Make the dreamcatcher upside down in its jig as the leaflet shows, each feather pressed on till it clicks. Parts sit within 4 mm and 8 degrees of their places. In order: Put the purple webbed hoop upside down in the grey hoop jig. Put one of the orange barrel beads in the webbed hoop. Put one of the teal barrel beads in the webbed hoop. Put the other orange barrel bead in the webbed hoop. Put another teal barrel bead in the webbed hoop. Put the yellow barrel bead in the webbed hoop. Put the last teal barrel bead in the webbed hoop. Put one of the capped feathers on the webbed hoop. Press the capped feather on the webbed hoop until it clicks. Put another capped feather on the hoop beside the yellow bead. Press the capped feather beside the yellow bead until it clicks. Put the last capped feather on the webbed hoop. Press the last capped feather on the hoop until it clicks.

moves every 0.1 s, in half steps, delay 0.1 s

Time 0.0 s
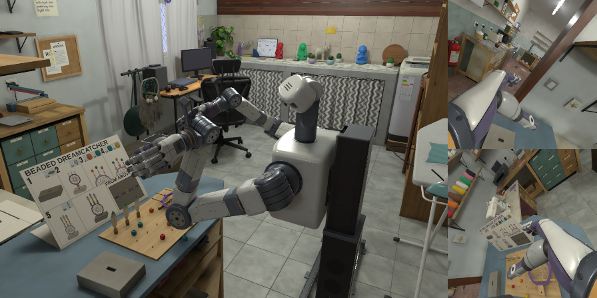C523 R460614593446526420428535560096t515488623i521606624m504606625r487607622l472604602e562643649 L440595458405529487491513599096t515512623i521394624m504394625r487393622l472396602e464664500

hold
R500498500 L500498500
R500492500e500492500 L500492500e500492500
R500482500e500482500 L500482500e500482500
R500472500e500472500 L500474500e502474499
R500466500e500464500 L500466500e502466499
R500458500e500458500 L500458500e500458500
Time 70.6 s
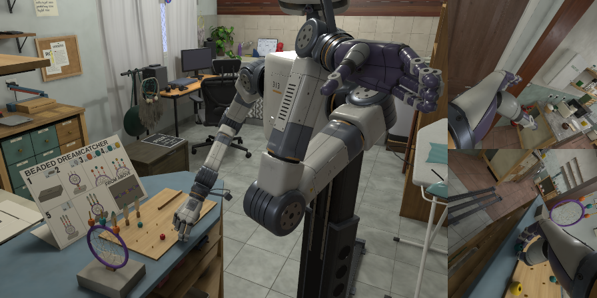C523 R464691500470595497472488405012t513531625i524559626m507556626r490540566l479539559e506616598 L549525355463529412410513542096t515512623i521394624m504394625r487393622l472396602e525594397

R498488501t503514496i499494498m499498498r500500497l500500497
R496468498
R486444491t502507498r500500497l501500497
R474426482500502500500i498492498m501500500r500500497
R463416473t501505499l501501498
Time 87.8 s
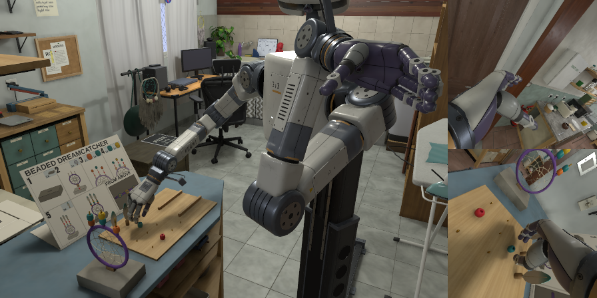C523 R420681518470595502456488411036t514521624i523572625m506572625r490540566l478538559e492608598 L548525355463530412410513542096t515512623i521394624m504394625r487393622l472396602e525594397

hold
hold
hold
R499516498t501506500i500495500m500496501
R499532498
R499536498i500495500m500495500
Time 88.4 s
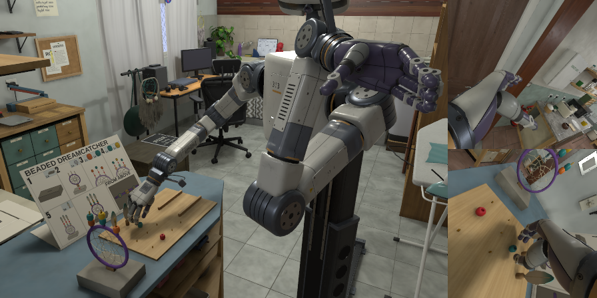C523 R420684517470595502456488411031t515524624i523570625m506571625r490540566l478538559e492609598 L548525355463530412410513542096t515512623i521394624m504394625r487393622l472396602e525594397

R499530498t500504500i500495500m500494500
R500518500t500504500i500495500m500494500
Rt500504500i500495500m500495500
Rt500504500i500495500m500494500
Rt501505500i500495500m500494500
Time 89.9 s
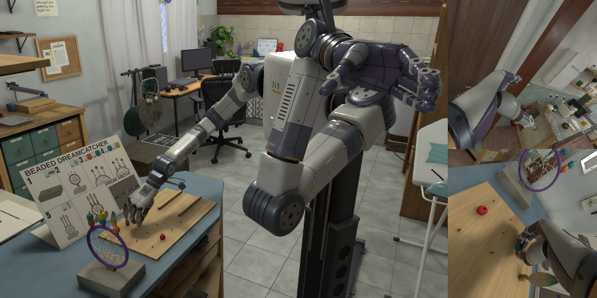C523 R420684516470595502456488411010t514533624i524559626m506557625r490540561l479539555e492610596 L548525355463530412410513542096t515512623i521394624m504394625r487393622l472396602e525594397

R503418443
R504418430500496500500i498492497r500501497l500501498
R504422423
R502422422500496500500
R506426419r500501498l500501499
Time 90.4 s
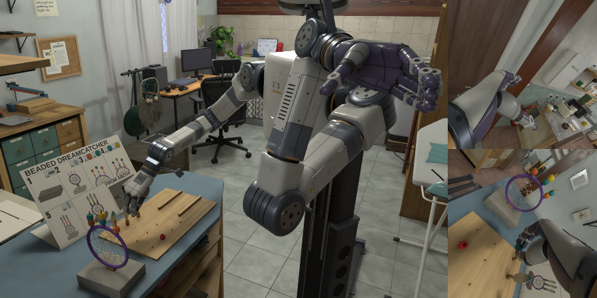C523 R421663500470595501458488410010t514533624i524559626m506557625r490541558l478540552e487611593 L548525355463529412410513542096t515512623i521394624m504394625r487393622l472396602e525594397

R506428419500496500500
R504430418
R503432416500496500500r500501499l500501499
R505432412
R505434412500498500500
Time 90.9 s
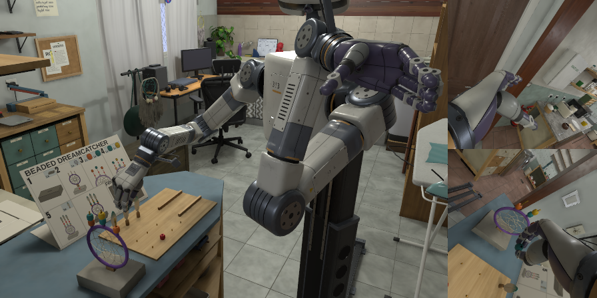C523 R422644478470595501461488409010t514533624i524559626m506557625r490542556l478542551e478616576 L548525355463530412410513542096t515512623i521394624m504394625r487393622l472396602e525594397

R504436410500496500500
R505442412
R506452416500498500500
R505464425500498500500
R503484446
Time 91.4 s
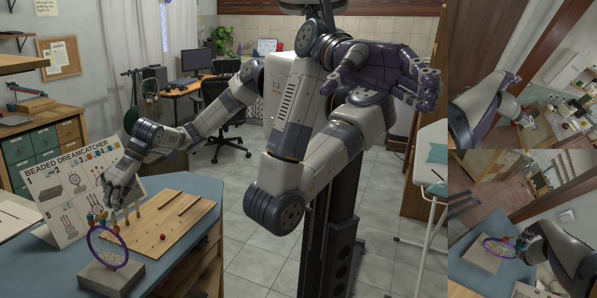C523 R424629455470595500463489408010t514533624i524559626m506557625r490543556l478542551e468617553 L548525355463530412410513542096t515512623i521394624m504394625r487393622l472396602e525594397

R501500467498498501500
R501506487
R500504497
R500504500t501512497m501496499
hold
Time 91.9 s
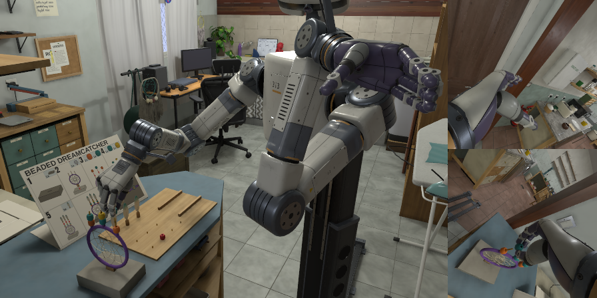C523 R424629449469595499464488407010t514533624i524559626m506557625r490543556l478542551e467617545 L548525355463529412410513542096t515512623i521394624m504394625r487393622l472396602e525594397

hold
hold
R496508501500500490500
R494516502499500481500
R493520500498500484500
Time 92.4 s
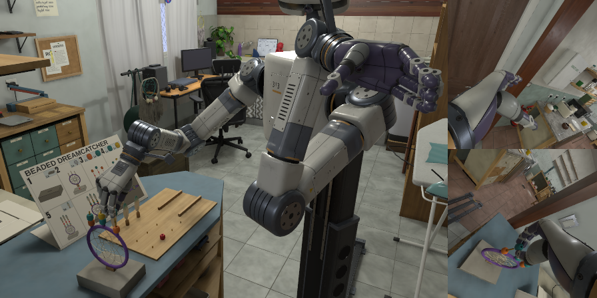C523 R424630449474597499464490407010t514533625i524559625m507557626r490543556l478542551e467617544 L548525355463529412410513542096t515512623i521394624m504394625r487393622l472396602e525594397

R497524500499500491500
R500528500500500497500
R500532500
R500530500
R500526500
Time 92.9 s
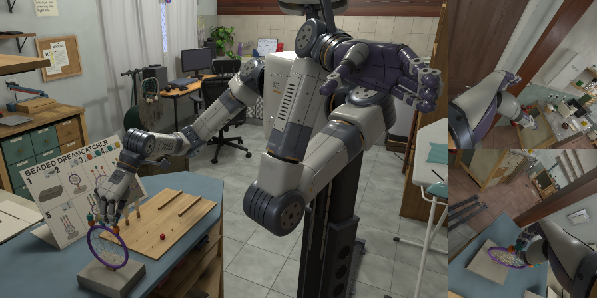C523 R423638449480598499463491407010t514533625i524559625m507557626r490543556l478542551e468618545 L548525355463530412410513542096t515512623i521394624m504394625r487393622l472396602e525594397

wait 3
R498504501t501509497i499494498m500497498
Rt500503499i500498499m500499499
Rt500499500i500501500m500501500
Rt500497500i500503500m500503500
R500500500t500495500i500505500m500506500
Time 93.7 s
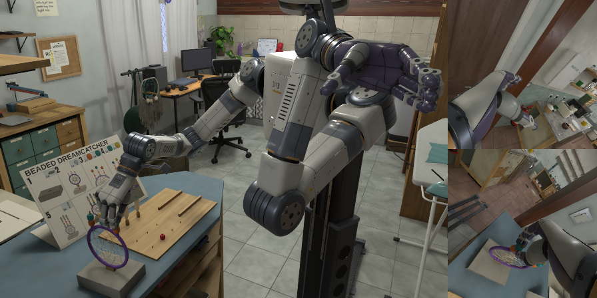C523 R423640449479598499463491407012t513532624i524559625m507558625r490543556l478542551e469619545 L548525355463529412410513542096t515512623i521394624m504394625r487393622l472396602e525594397

Rt501491500i500510500m500511500r500500503l501498503
Rt501495500i500507500m500509500r500499504l500499503
Rt501498500r500498507l501498505
R500500500m500501500r500499504l500499503
Rr500500504l501498503
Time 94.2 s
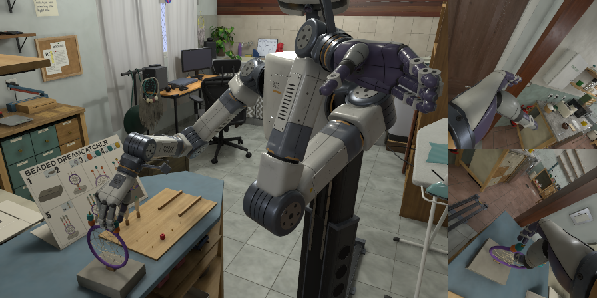C523 R423640449479598499463491407029t514524625i524568625m507569625r490541560l478541554e469619545 L548525355463530412410513542096t515512623i521394624m504394625r487393622l472396602e525594397

R500498500r500500502l501499503
R500488500r500500502
R498472501500502500500r500500502
R499454506499508498500l500500501
R498444511499516498500r500499501l500500501
